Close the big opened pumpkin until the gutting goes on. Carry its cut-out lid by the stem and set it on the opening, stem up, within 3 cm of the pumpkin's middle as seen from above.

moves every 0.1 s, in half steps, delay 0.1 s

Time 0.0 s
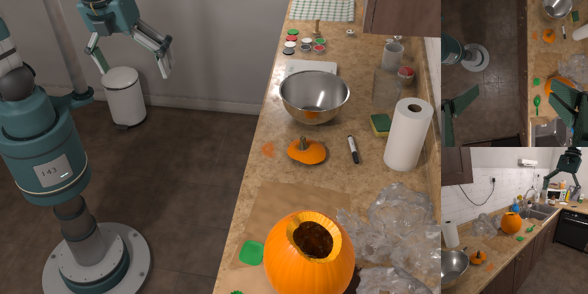C543 R439652487515598509596487473164e299564578

hold
R508510506
R523524514499502498490
R540540524499504496500
R553554535500508494480
R563564540502512491500
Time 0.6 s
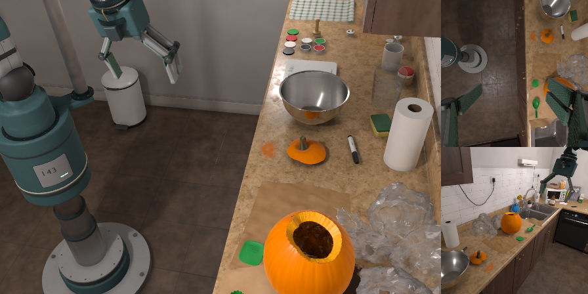C543 R445659491517598508595486471150e300564576

R568568543501514489490
R570570543503518487500
R571570544504520486491
R569570545506522484500
R569570545508526483490
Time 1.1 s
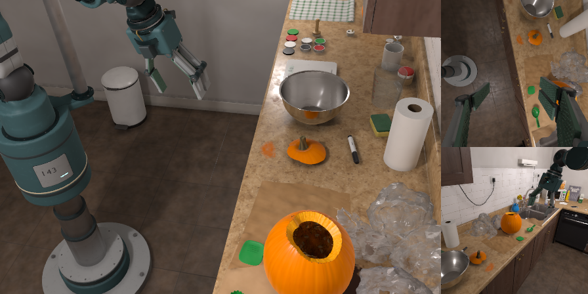C543 R464679503527596506587478455124e306564572

R569570545510528483500
R571570544510528483491
R569568545512528482500
R568568543514528482490
R568568543515528481500
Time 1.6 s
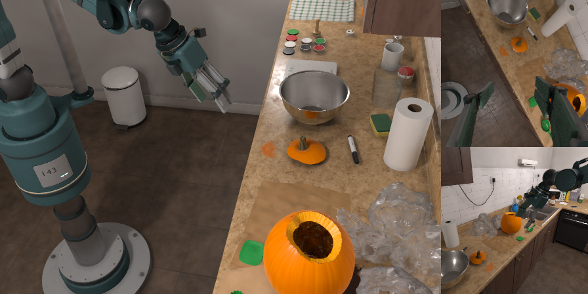C543 R486701516544590504565472430094e320564566

R568568543517528481490
R566568542518528482500
R567568539518526482491
R570570541520526484500
R570570541522524483492
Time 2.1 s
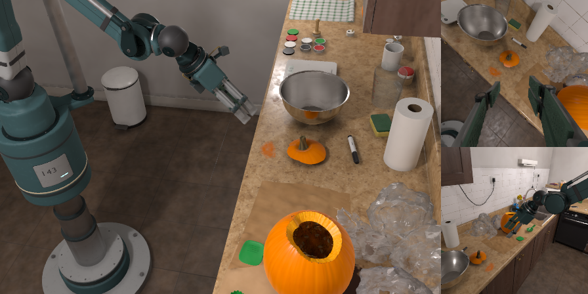C543 R503719527558582504542475413074e335566562

R571572538521522486500
R570572536521522488500
R570574536521520488500
R570576534520516488500
R568574529518514491500
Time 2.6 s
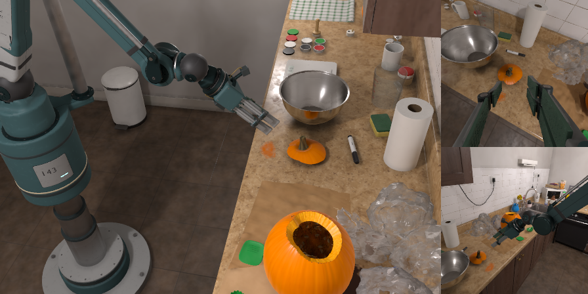C543 R523739537570572506519489402066e362575558

R565570523515512494500
R552558514512508497500
R538540508508506498500
R519522503
R507508502502500501500
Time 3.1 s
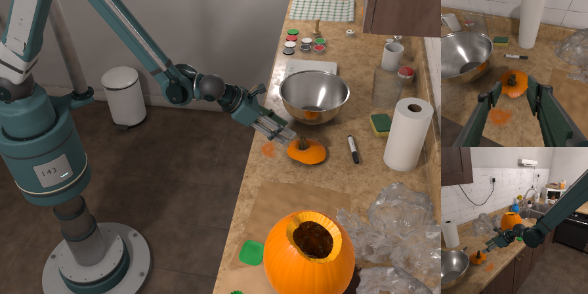C543 R537755542574566507510499400066e386587555

hold
hold
R502502501
R514512504
R527526509
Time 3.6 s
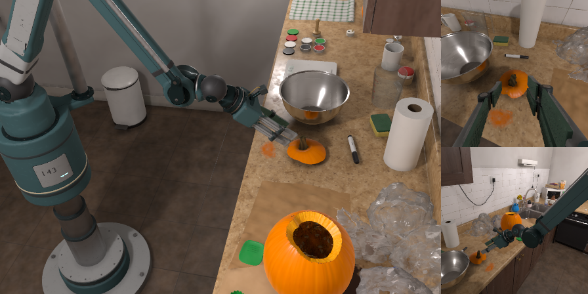C543 R538756542574567508510500401066e387588555

R541540511
R545544512498500501500
R540540509
R531530506500500500460
R522520504500500500460
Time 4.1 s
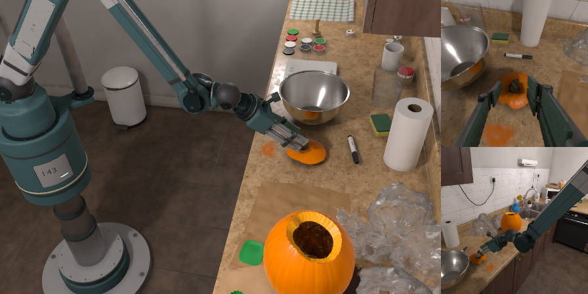C543 R548766545574567507510500401066e399596555

R518516503500500500460
hold
R502502499
R500500500500500500460
R500500500500500500463
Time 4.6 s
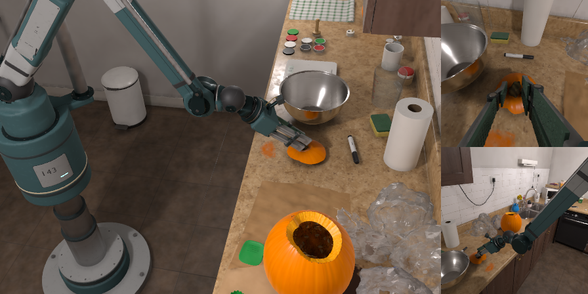C543 R551769546574567507510500401026e404600555

hold
hold
hold
hold
hold
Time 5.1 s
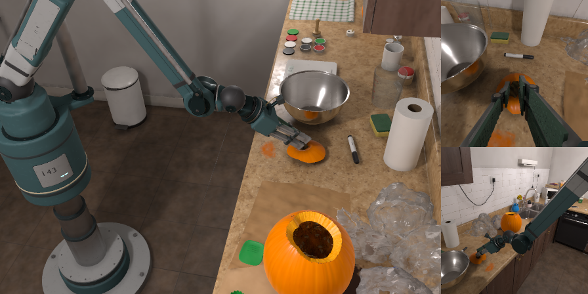C543 R551769546574567507510500401021e404600555

R501480496
R499458490498502501500
R496434480
R498420469499504498500
R496412455501504498500
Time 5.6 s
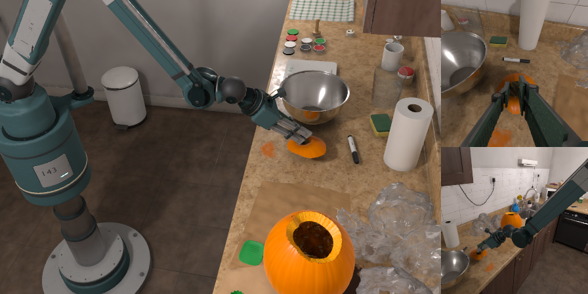C543 R551756541572569506508500400021e394592555

R495410445501506498500
R494414435501508498500
R495418431501508498500
R493424425502508499500
R494430421502510499500
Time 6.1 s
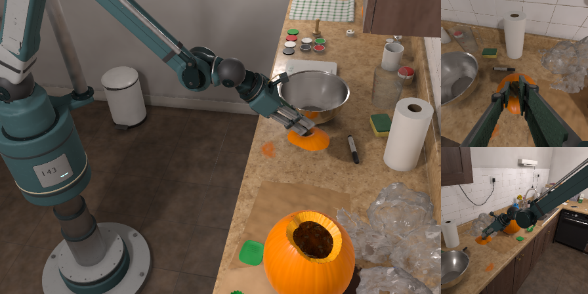C543 R550734526571570504503502400021e380584553

R493434417502510499500
R492438413502510501500
R491442409502510501500
R493448408502510499500
R492452405502510501500
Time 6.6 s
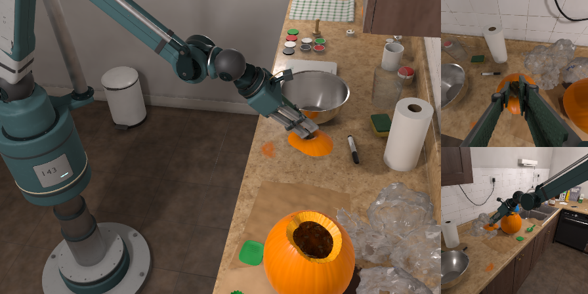C543 R547717501568573500495505400021e370579549

R491454403502510501500
R493458400502510501500
R491462401502510501500
R492468398501510502500
R490472397501510502500
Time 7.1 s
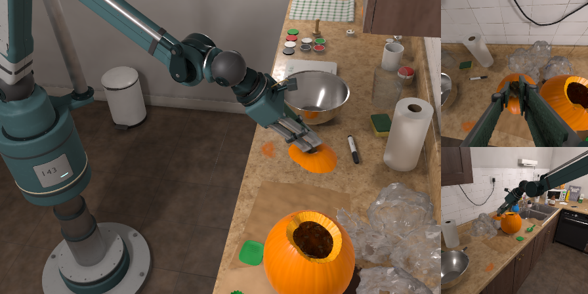C543 R545705474565576498487509401021e368579541

R490478397502510501500
R491482394502510501500
R490490393502510501500
R491498394502510499500
R491508394500510500500
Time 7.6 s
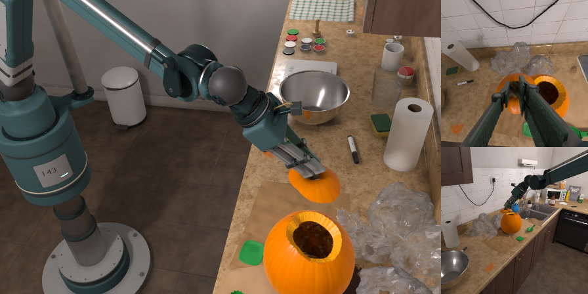C543 R542701442563578496478513403021e371585528

R490520399501510502500
R491532411501510502500
R492538427500508500500
R495536452
R496528472
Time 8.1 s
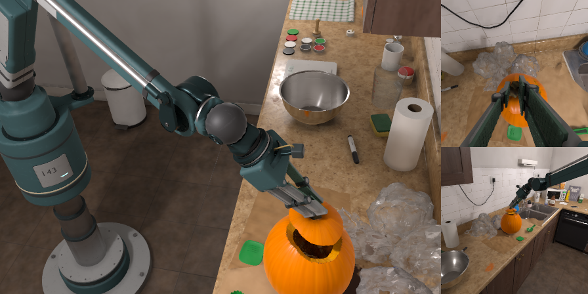C543 R540708420562578493471515405021e376591518

R499514490498502501500
R499504498
hold
hold
hold
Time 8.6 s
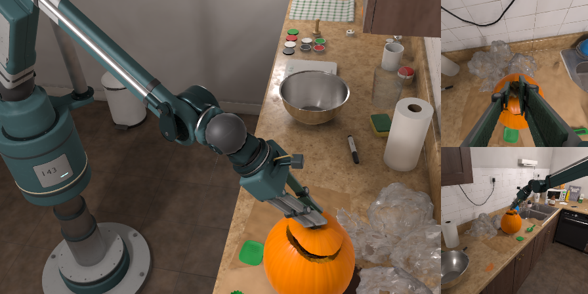C543 R540711418561579492470514405021e377593516

R498502501
R498508501
R498510501502500499500
R500510500
R499510498
R498510501
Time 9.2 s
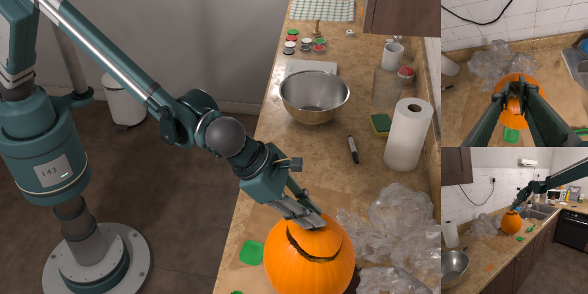C543 R540714418562578493471515406021e378594515

R498508501
R498504501
R500504500
R498504501
R500506500
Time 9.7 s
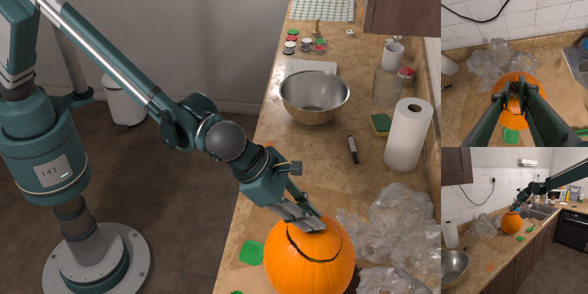C543 R540716418562579493471514406021e378594515

R500506500
R500506500
R500498500
hold
hold
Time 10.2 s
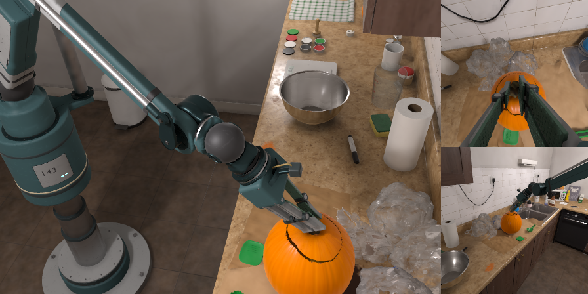C543 R540717418562578493471515406021e378594514

hold
hold
hold
R500500500500500500521
hold
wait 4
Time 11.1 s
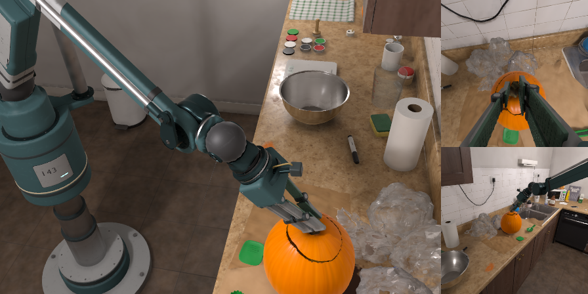C543 R540717418561579493470514406030e379595515

hold
hold
R494494502500500500538
R486482502
R474464503
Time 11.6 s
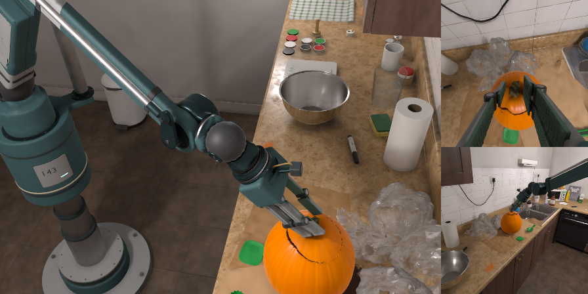C543 R539716418561579493470514406055e378594515

R466450503
R455438504
R452432505
R452434507
R458440506
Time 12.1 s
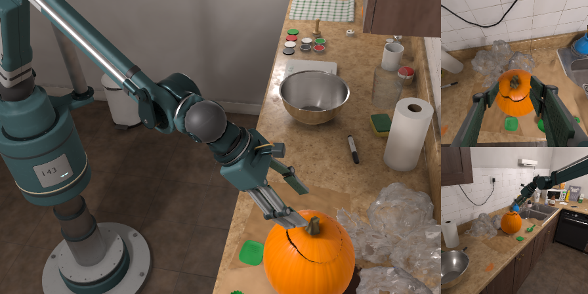C543 R529702419561579493470514406080e368586521

R466452503
R476466503
R486482502
R496494501
hold
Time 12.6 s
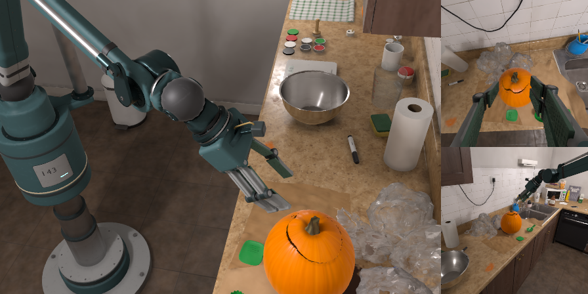C543 R520690420561579493470514406080e359580526

hold
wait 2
R499500498
hold
R500500500
hold
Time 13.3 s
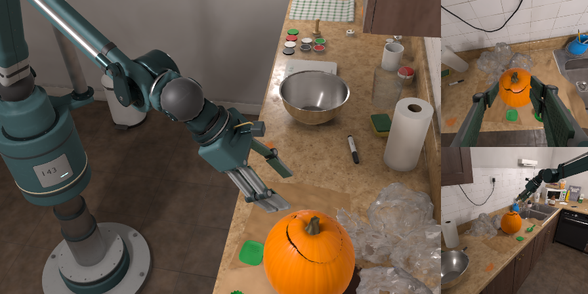C543 R520690420561579493470514406080e359580526

hold
hold
hold
hold
hold
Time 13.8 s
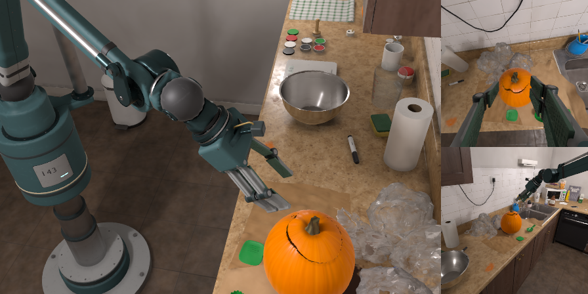C543 R520690420561579493470514406080e359580526

hold
hold
hold
hold
hold
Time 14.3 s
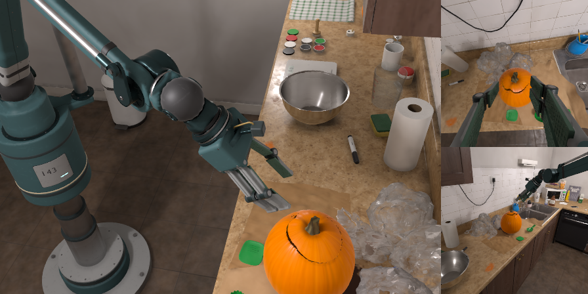C543 R520690420561579493470514406080e359580526

done
